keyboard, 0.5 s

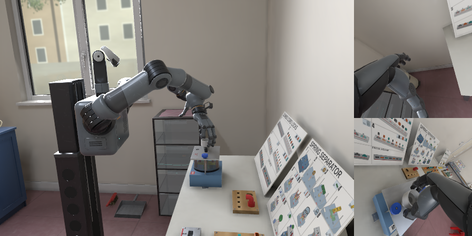R 120 402 1281, -7 100 -3, 39 0 -92, 60, tips 16 8 123, 27 84 125, 6 85 125, -13 41 65. L 79 360 1678, 0 100 0, -94 1 -35, 96, tips 17 32 109, 31 -126 110, 6 -127 111, -20 -126 107. Base. Camera 573, -1 22 98, 100 5 0

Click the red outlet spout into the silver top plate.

R> d3 r33 s8 e1 x25 thumb 0 13 0 index -1 -13 0 middle 0 -13 0
